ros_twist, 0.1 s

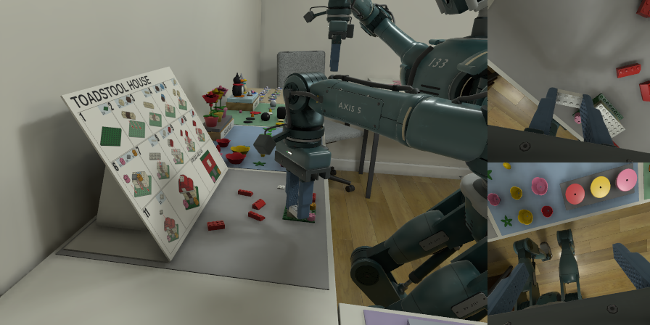R 329 -208 258, 0 0 -100, 0 -100 0, 110. L 388 330 55, 1 1 -100, 55 -83 0, 31. Base. Camera 367 942 363, 18 -92 -35, -98 -20 1

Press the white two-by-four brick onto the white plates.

right_twist: {linear: {x: 0.000, y: 0.000, z: 0.000}, angular: {x: 0.00, y: 0.00, z: 0.00}}
right_gripper: {position: 0.110}
left_twist: {linear: {x: 0.004, y: -0.052, z: -0.009}, angular: {x: -0.04, y: 0.01, z: 0.73}}
left_gripper: {position: 0.001}
cmd_vel: {linear: {x: 0.000, y: 0.000}, angular: {z: 0.00}}
